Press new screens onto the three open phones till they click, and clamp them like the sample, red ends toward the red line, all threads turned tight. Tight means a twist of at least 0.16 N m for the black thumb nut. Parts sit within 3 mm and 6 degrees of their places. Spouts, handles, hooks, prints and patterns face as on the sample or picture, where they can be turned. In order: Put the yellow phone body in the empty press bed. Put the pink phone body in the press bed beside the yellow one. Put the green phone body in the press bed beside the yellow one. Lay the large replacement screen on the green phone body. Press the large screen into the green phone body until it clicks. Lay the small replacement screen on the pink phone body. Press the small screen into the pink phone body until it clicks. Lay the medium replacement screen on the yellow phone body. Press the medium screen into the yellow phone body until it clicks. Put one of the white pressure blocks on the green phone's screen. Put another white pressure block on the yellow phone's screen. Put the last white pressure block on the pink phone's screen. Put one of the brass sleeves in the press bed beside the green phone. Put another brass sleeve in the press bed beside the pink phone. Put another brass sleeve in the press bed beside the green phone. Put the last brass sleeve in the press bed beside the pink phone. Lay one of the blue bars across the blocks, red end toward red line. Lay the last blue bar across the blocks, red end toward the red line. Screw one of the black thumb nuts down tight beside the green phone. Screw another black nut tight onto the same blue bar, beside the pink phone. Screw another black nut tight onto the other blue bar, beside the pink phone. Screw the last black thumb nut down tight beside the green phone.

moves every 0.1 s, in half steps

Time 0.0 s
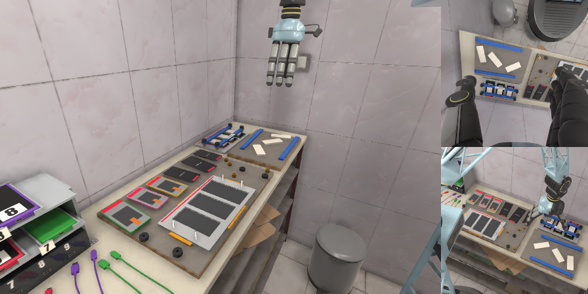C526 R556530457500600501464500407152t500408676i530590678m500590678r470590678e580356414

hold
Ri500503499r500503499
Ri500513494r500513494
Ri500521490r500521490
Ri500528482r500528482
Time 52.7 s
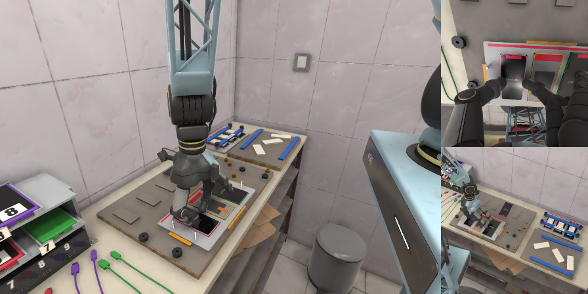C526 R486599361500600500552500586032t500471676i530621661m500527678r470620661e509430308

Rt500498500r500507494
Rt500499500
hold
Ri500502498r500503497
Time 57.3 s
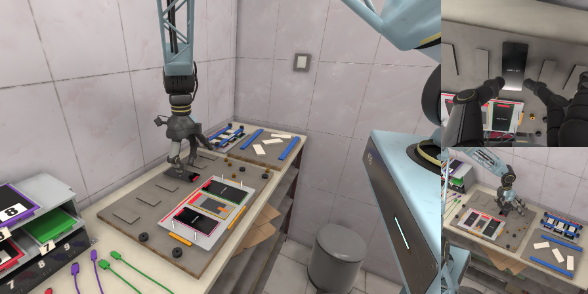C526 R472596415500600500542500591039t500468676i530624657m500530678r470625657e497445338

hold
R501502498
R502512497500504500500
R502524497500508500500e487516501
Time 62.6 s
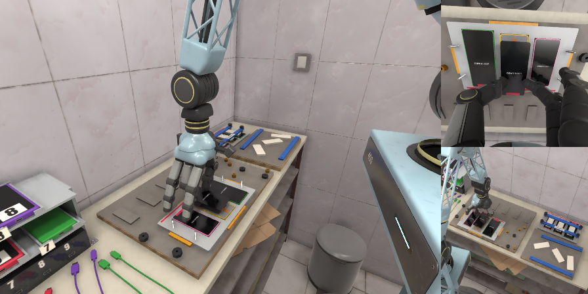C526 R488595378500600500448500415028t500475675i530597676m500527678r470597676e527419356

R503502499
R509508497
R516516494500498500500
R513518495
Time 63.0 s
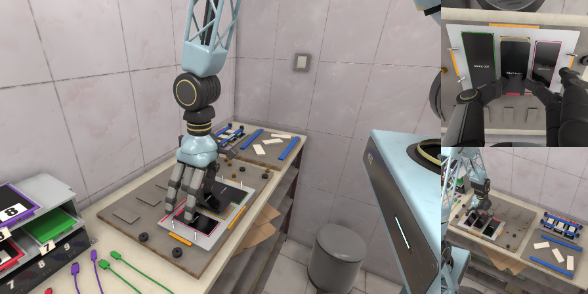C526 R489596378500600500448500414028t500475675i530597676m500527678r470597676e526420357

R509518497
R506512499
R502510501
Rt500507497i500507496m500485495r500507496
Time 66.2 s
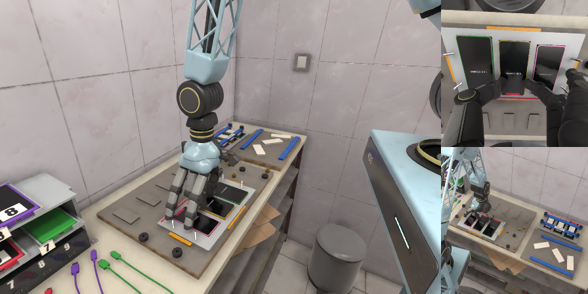C526 R490599377500600500448500415032t500473674i530606671m500528678r470606671e525421358

R488472506i500492505r500492504e513484482
R479476510500498500500
R481486506
Ri500499500r500496502
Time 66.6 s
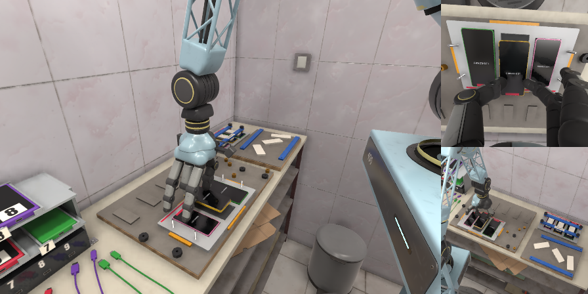C526 R487595379500600500449500414031t500472675i530599675m500527678r470598675e527419356

hold
hold
R509508494i500498500
R516516491
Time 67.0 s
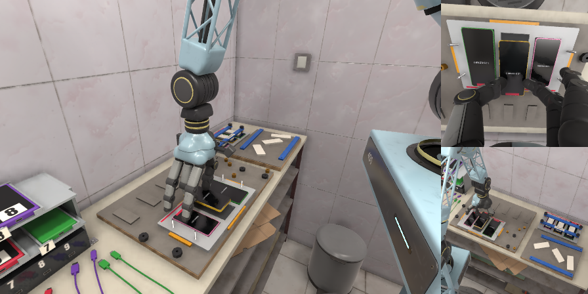C526 R488595378500600500449500414031t500472675i530598675m500527678r470595676e526419356

R517520490i500497501
R512516494
R507512497
R502510501t500509497m500482494
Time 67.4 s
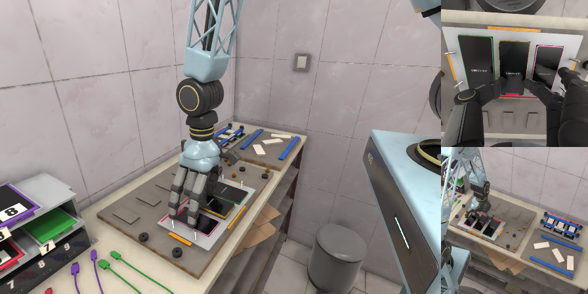C526 R490599377500600500449500414031t500472675i530595676m500527678r470595676e525421357

Rt500506499i500508497m500487496r500508496
R500502500t500499500i500517491m500496499r500517491
R500500500502500501500t500495501i500524485m500502500r500528482
Ri500521485m500505501
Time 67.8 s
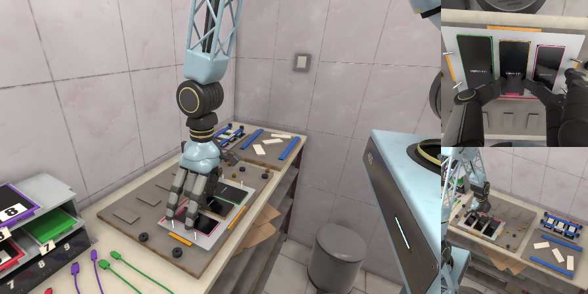C526 R490600377500600500449500414031t500472675i530609669m500526677r470610668e524422357

Rt500494501i500515489m500506501r500514488
Rt500497501i500508493m500503501
Rm500501500
R504494498
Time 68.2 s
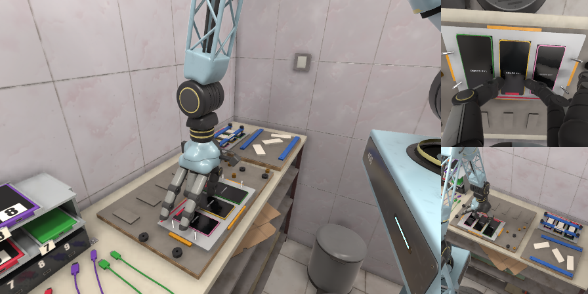C526 R490600377500600500449500414041t500467676i530624658m500531678r470623657e524422357

R508488496500502500500t500502500m500498500
R516488491500514500500t500505500m500495500r500501500
R521494488500526500500t500505500
R518500488500526500500t500505500m500495500
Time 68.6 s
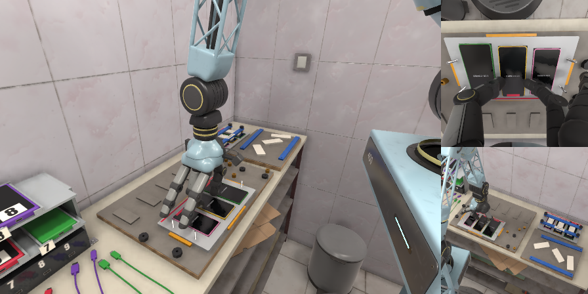C526 R493598375500600500441500419034t500470676i530624657m500527678r470626656e526420355

R513504492500518500500t500505500m500495500
R508506496t500505500m500495500
R504508498t500503499i500499501m500495499r500499501
R500510500t500501500i500501500m500499500
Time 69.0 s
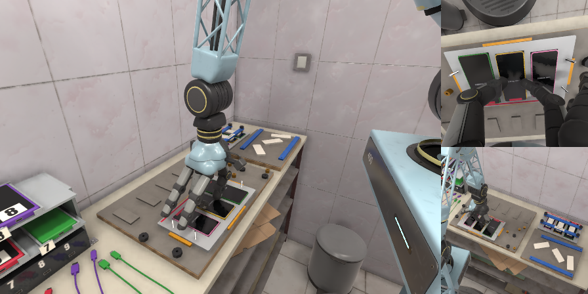C526 R495599374500600500435500424024t500475676i530624657m500522678r470625657e525420355

R500510500t500502499m500497499
R500512500t500506499i500496504m500492498r500498502
R500516500t500509497i500493506m500486495r500494505
Rt500512496i500493506m500484494r500491508
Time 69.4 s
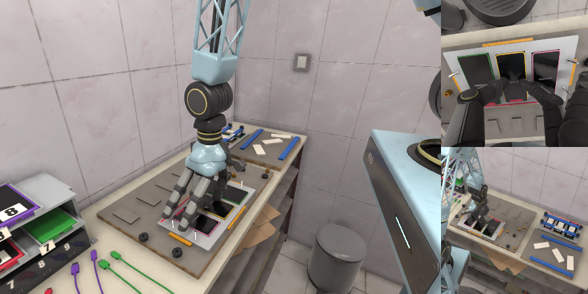C526 R495600375500600501435500424014t500478674i530622659m500515676r470623659e524421355

R497512498498500499500t500498502i500503497m500506503r500502498
hold
Rt500493504m500513505
Rt500493504i500502498m500509503
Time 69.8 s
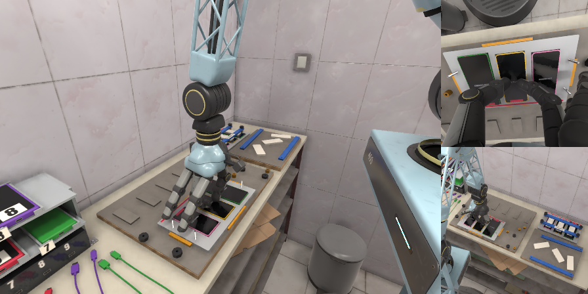C526 R495600374501600501434501425010t500481674i530624658m500514676r470623659e523421354

Rt500493504m500509503
R500500500500500500500t500492504m500509503
Rt500491504m500509503
Rm500508502
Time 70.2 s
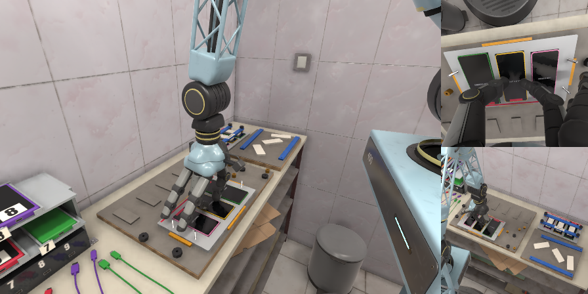C526 R494599374501600501434502425020t500477676i530624657m500521678r470625657e524420353

Rt500494502
hold
R501498503t500494501m500505501
R504476505497500501500t500494501m500504501
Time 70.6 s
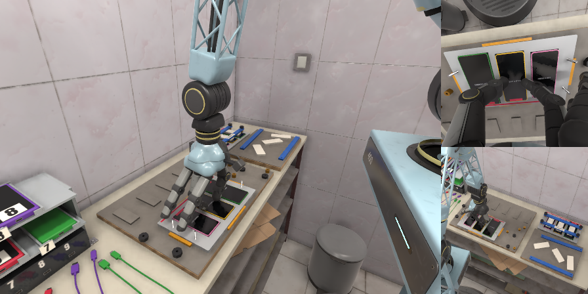C526 R495599374501600501434501425027t500474677i530624657m500525679r470625657e524420353

R512454518496498502500t500497500m500501500
R532446549498494503500t500503499m500496499
R549458580499490502500t500504498e561472538
R561478598498488499500t500504498m500496499e550488551
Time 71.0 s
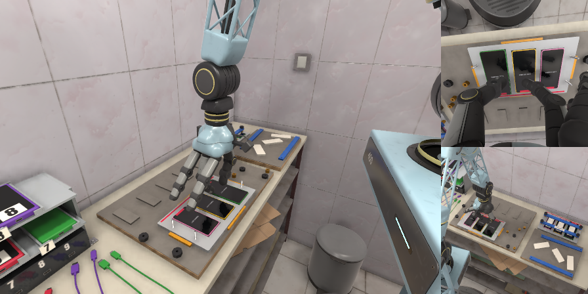C526 R500590383499600500437499422027t500473677i530624657m500524679r470625657e536414358

R565494603498488499500
R565500606500488500500
R567500607500488500500t500501500
R568500606501488498500
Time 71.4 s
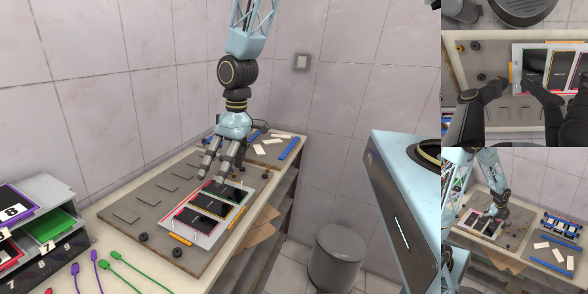C526 R514589405500600499445499417023t500476676i530624657m500522678r470625657e546414372

R568502608501488498500
R569502611502488501500
R571500612502486501500e548514560
R572500611500486500500
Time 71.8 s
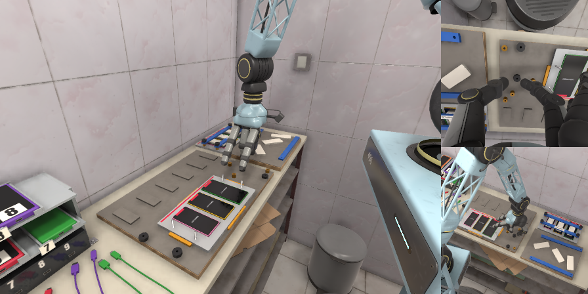C526 R528589428499600499453499412023t500476676i530624657m500522678r470625657e556416386

R568500608501488498500
R569502611503488499500
R569500611502488501500
R569500611500486500500
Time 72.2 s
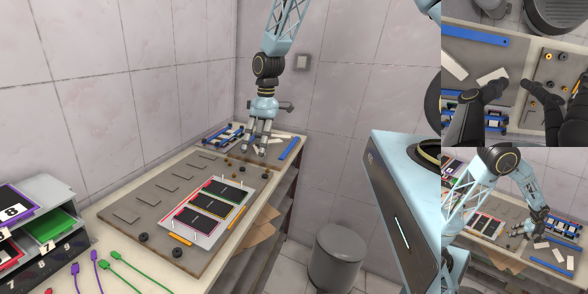C526 R543589450500600499461499408023t500476676i530624657m500522678r470625657e567420398

R569500611500486500500e545528551
R568500608503488499500e543530550
R568500608503488499500e546532549
R570500610502488501500e548536550
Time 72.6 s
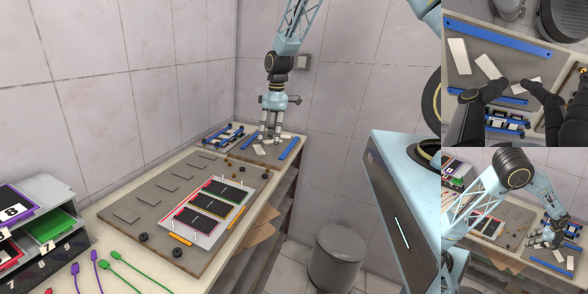C526 R557589473500600499470499404023t500476676i530624657m500522678r470625657e578427409

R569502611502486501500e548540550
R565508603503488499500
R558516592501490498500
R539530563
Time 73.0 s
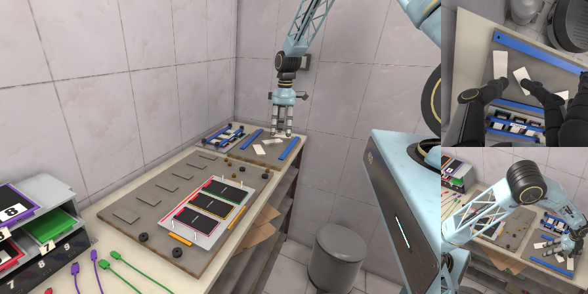C526 R570591494500600499479499402023t500476676i530624657m500522678r470625657e587436419

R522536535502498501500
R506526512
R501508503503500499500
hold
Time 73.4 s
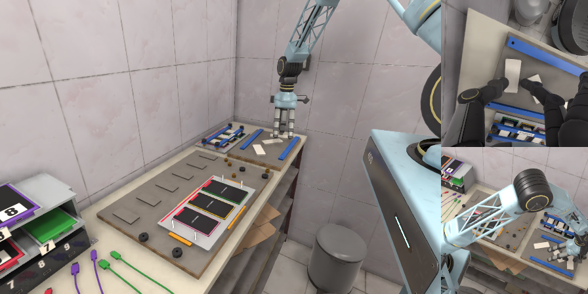C526 R573596499500600499480499402023t500476676i530624657m500522678r470625657e589441424

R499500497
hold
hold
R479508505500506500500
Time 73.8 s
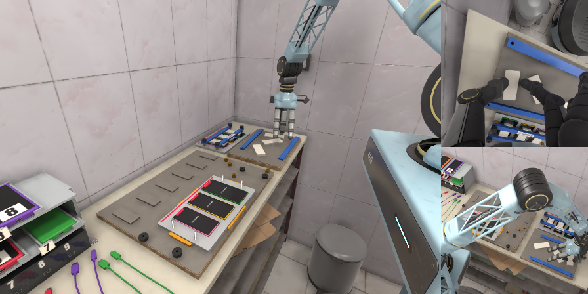C526 R573596499500600500480500402023t500476676i530624657m500522678r470625657e589441423

R462516513500512500500
R461526514500512500500
R474528509500508500500
R489518505
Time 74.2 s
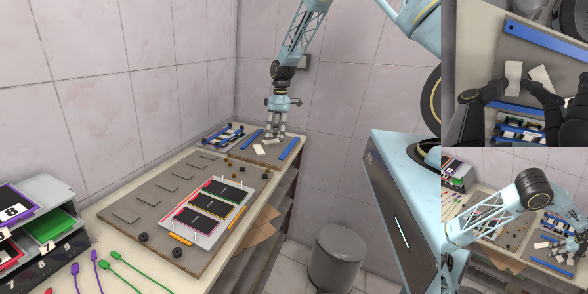C526 R567600502500600499473499404023t500476676i530624657m500522678r470625657e584445426

R494508501500502500500
Rt500501501m500498500
Rt500504501m500495500
Rm500495500
